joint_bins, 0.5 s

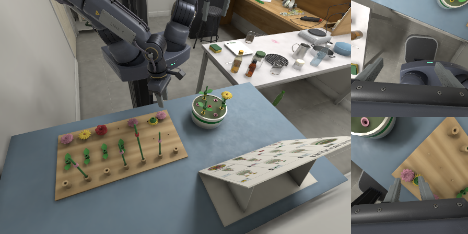R joints 26 33 40 112 -52 50 9, 443 -179 134, 11 7 -99, 58 -82 0, 36. L joints -32 -8 -6 110 -19 87 28, 296 192 351, 0 0 -100, 0 -100 0, 110. Torso joints 575. Camera 863 -456 632, -49 41 -76, 59 81 6

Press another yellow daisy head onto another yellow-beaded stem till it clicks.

191 133 149 149 125 69 42 151 128 128 128 128 128 128 128 255 128
